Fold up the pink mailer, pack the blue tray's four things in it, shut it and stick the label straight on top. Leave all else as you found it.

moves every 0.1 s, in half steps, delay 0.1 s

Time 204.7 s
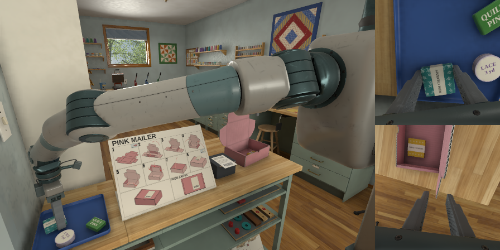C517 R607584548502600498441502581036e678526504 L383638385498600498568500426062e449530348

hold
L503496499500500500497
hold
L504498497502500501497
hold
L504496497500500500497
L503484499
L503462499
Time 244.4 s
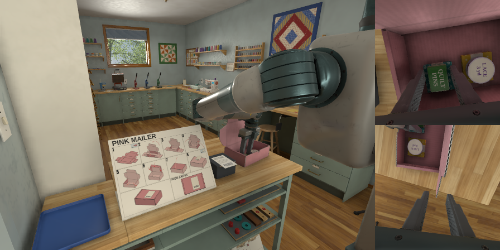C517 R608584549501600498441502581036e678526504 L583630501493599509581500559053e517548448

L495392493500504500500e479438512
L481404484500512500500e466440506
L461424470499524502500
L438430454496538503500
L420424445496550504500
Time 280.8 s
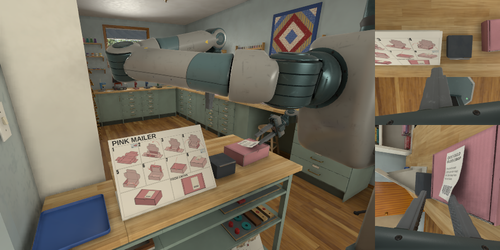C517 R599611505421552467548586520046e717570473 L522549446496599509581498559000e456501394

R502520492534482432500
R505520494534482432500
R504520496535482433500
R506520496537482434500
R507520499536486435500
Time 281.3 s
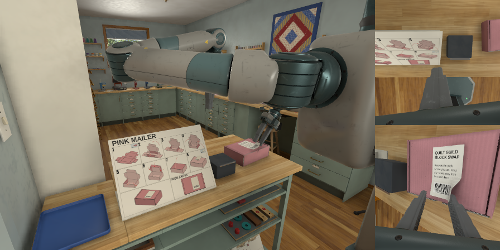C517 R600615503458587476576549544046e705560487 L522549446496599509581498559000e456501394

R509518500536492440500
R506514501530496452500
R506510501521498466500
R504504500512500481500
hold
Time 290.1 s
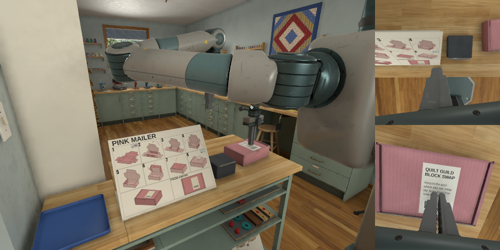C517 R596619509500600501582500557004e682555496 L522549446496600509581498559000e456501394

R512524486
R503512495
R501490498
R501476498
R501474498
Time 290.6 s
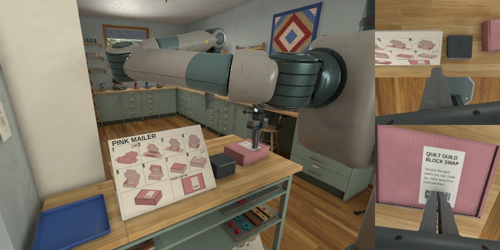C517 R598622506500600500582500557004e683556495 L522549446496600509581498559000e456501394

hold
hold
hold
hold
R498472504500500500540
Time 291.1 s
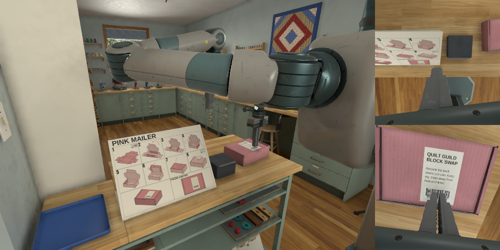C517 R598619506500600500582500557004e683555495 L522549446496599509581498559000e456501394

R496446509500500500540
R491416513500500500540
R489402517500500500535
R488394516
R489396517e482426527
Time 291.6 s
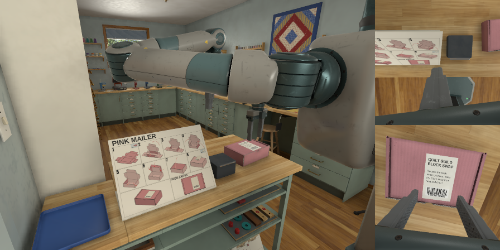C517 R596604509500600500582500557080e680548499 L522549446496599509581498559000e456501394

R491412513e486428524
R495430511
R497458505
hold
hold
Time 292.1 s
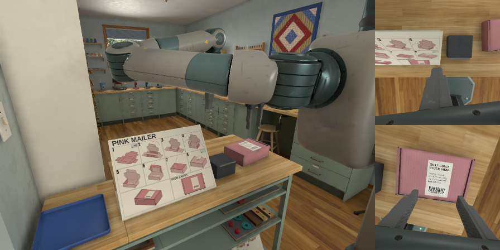C517 R595592511500600500582500557080e678538502 L522549446496599509581498559000e456501394

hold
hold
L502498496500500500540
L502498496500500500540
L501498498500500500540
L503498499500500500524
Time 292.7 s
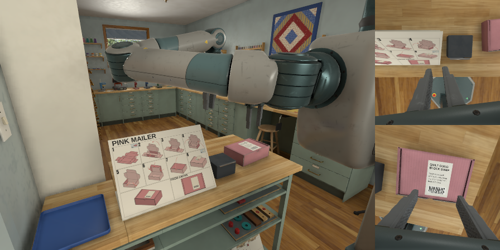C517 R594592511500600500582500557080e678538502 L522549446496600509581498559046e456501394

hold
hold
hold
hold
hold
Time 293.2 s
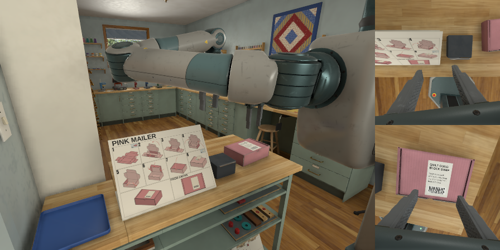C517 R594592511500600500582500557080e678538502 L522549446496600509581498559061e456501394

hold
hold
hold
hold
hold
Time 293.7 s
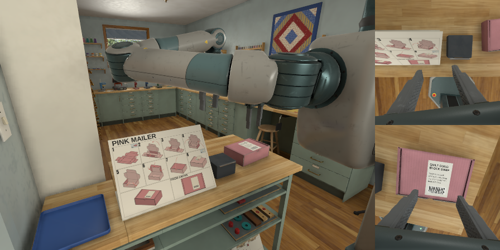C517 R594592511500600500582500557080e678538502 L522549446496600509581498559061e456501394

done
